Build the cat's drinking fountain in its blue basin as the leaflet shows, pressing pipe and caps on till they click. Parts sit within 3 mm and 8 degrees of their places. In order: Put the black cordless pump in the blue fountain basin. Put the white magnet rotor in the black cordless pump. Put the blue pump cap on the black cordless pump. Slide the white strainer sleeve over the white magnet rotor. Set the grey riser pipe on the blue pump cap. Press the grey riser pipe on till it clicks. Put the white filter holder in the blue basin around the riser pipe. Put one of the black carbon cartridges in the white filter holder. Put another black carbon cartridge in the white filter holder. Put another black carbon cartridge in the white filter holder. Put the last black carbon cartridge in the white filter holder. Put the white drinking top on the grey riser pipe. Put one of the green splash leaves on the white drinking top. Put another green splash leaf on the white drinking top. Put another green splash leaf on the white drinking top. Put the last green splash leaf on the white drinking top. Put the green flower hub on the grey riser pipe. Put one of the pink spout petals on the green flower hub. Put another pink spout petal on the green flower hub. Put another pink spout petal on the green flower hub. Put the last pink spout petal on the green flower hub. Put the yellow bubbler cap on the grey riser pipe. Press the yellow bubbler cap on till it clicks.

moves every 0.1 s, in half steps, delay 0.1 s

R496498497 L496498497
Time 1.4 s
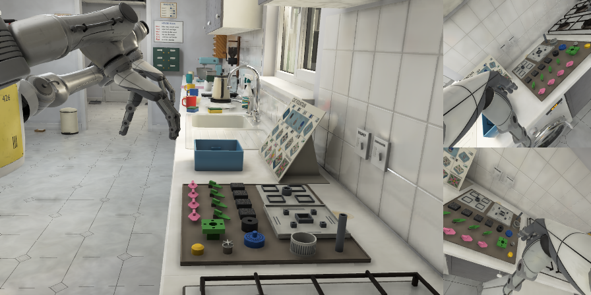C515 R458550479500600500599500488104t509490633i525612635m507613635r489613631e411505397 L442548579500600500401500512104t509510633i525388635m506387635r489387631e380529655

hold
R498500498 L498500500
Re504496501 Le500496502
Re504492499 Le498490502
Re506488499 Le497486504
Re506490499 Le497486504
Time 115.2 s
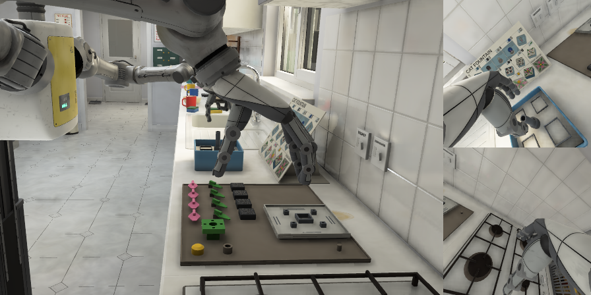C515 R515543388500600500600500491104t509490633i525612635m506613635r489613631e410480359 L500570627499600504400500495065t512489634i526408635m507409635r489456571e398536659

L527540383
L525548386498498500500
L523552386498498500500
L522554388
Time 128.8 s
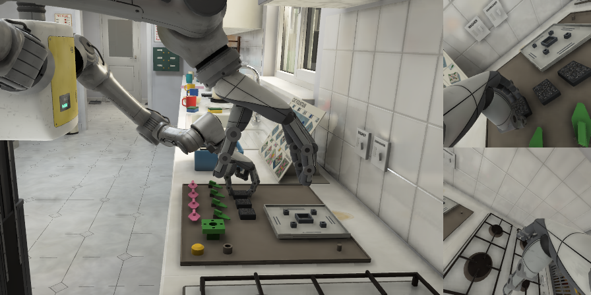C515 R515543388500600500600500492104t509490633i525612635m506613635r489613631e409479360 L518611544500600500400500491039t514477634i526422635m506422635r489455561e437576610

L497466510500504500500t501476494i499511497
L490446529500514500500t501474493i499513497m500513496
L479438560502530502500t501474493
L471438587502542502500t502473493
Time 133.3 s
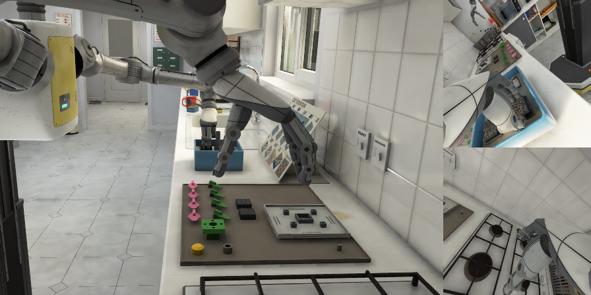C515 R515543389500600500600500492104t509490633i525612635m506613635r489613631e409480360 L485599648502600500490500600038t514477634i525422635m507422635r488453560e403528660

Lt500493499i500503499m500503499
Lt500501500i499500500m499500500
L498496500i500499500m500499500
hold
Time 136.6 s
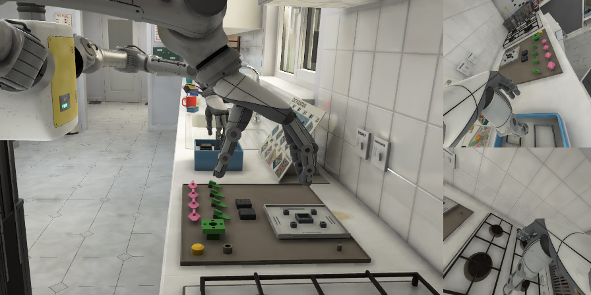C515 R515543389500600500600500492104t509490633i525612635m506613635r489613631e410480360 L497583608499600502441498581065t512490634i526409635m507408636r489456571e404519661

L531524373498456498500
L533522371499456496500
L533524371499454496500
L533524373499454496500
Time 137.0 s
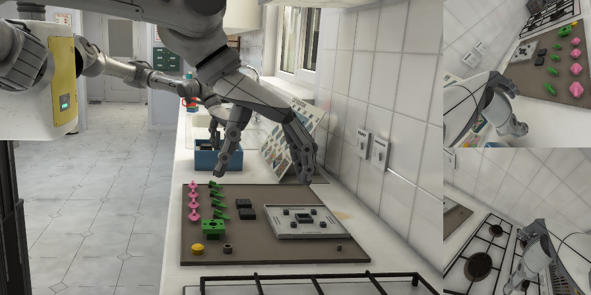C515 R515543388500600500600500491104t509490633i525612635m506613635r489613631e409480360 L504588582499600501418498557065t512490634i526409635m507408636r489456571e417537653

L533524373501456496500
L533524373500456498500
L530524375500454498500
L530526375500454498500
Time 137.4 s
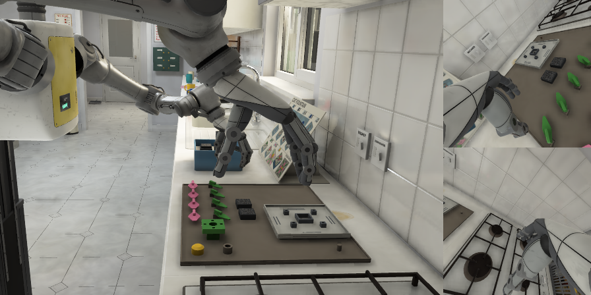C515 R515543388500600500600500491104t509490633i525612635m506613635r489613631e409480360 L511593556499600500404499527065t512490634i526409635m507408636r489456571e434559632

L530530377500456498500
L529534385502458498500
L525538399502462498500
L516540430502476498500
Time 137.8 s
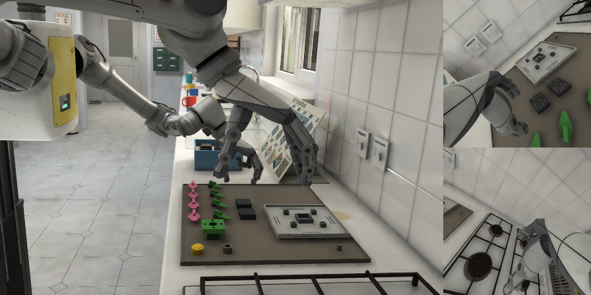C515 R516543388500600500600500491104t509490633i525612635m506613635r489613631e409479360 L518600532499600500400499496065t512490634i526409635m507408636r489456571e447571604

L506538460500490498500
L500522486
hold
L498500502500500498500
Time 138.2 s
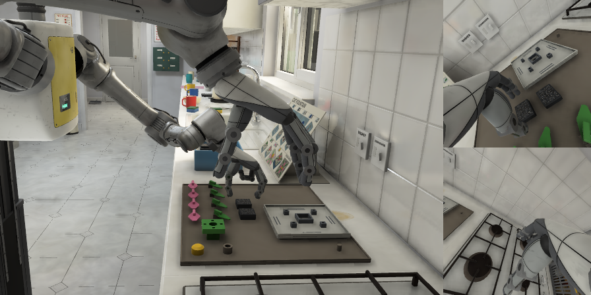C515 R515543388500600500600500492104t509490633i525612635m506613635r489613631e409479360 L519606527500600500400500491065t512490634i526409635m507408636r489456571e448574598

hold
hold
L498508500t500498500i500502500m500502500
L498520502t501495500i500506500m500505500e500502498
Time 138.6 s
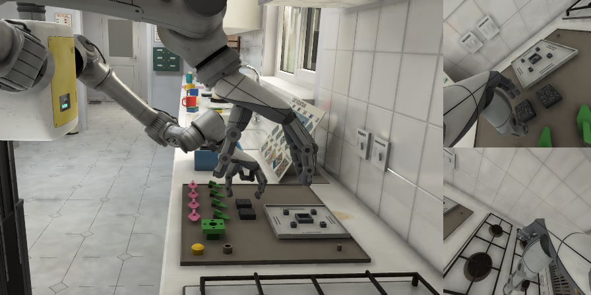C515 R515543388500600500600500491104t509490633i525612635m506613635r489613631e409479360 L519606526500600500400500491064t512489634i526409635m507408636r489456571e447574598

L498524502500498500500t501492500i500509500m500509500e498502498
L497520504t502490500i500510500m500510500
L498514502t502489500i500510500m500511499
L498508502t500492499i500504500m500505499
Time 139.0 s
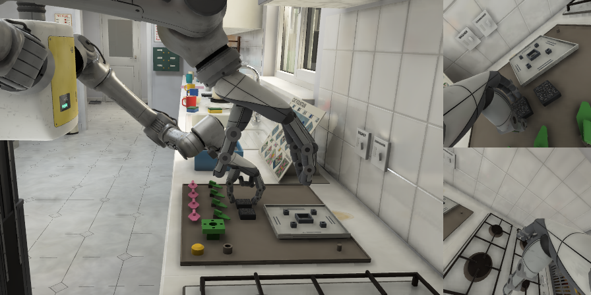C515 R515543388500600500600500492104t509490633i525612635m506613635r489613631e409479360 L519611526500600501400500490042t514479634i526421635m507420635r489456571e446575598

L498504502t501479495i499510498m500510497r500500497
L498502502t503465488i498517495m499516494
Lt504463487i498519495m499518494r500500497
Lt504462486i498521494m499520493r500500497
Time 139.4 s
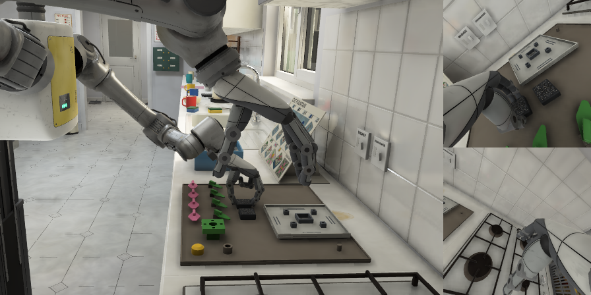C515 R515543388500600500600500492104t509490633i525612635m506613635r489613631e409479360 L519612526500600500400500491038t514476633i525422635m507422635r489456568e446575598

Lt504462486r500500497
Lt503464488i498520495m499519494r500500497
L497496504t502469490i498517496m499516495r500499497
L497478508500498500500t502473492i498514497m500514496r500499497
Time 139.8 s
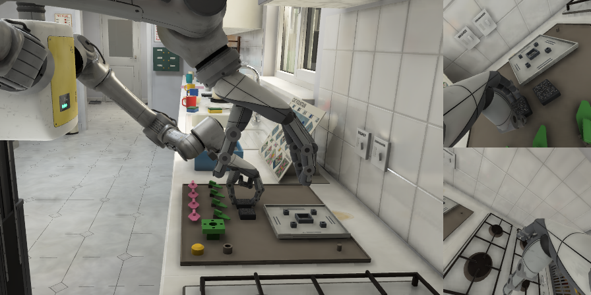C515 R515543388500600500600500492104t509490633i525612635m506613635r489613631e409479360 L519611526500600500400500491038t514476634i526422635m506422635r489456564e446575598

L493458519500492500500t501477494i499512498m500512497r500499497
L483444550498478500500t501480495i499511498m500510497r500499498
L472444583498460502500t500482496i499511498r500499499
L466452606495450503500t500484496i499510498m500509497r500498499e476504537
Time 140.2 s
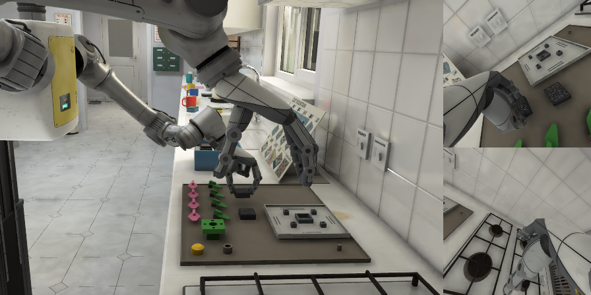C515 R515543388500600500600500492104t509490633i525612635m506613635r489613631e409479360 L516601536500600499403500475039t514477634i526422635m507422635r489455561e444575602

L463460618495446503500t500481496m499510497e470504540
L462468622498446502500t501477494i499512497m499511497e466508540
L460474622500446502500t502473493i498514497m499513496e467498546
L460476624498446502500t502471492m500514496e490436596
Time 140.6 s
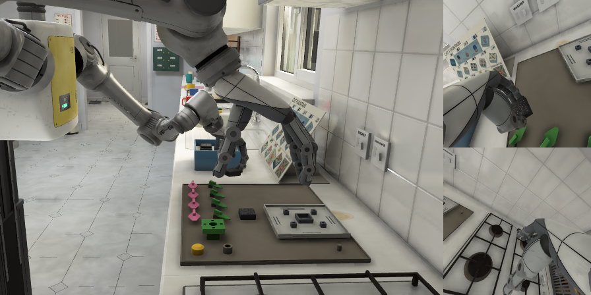C515 R515543388500600500600500492104t509490633i525612635m506613635r489613631e409479360 L508594561500600495420497440038t514477634i526423635m507422635r489453560e436576612

L460474624498444502500t502470491i498516496m500515495e505378634
L459476629497444504500t502471491e498366627
L459474629497444504500t502472492i499515496m499514496e477386604
L460474625496444501500t501472493e464408582
